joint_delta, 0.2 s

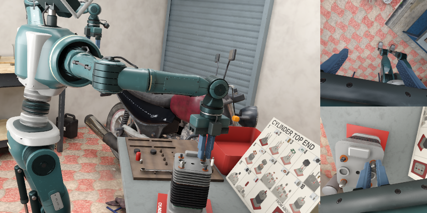R joints 71 100 -74 81 -86 88 84, 293 -655 202, 0 0 -100, 97 -23 0, 13. L joints -9 120 26 112 123 -92 32, 356 348 371, 0 0 -100, 0 -100 0, 110. Torso joints 486. Base. Camera -396 -1345 592, 57 78 -26, 82 -56 12

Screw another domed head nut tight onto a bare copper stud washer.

R499499501499499499508487 L500501500500500500500500 B500500500
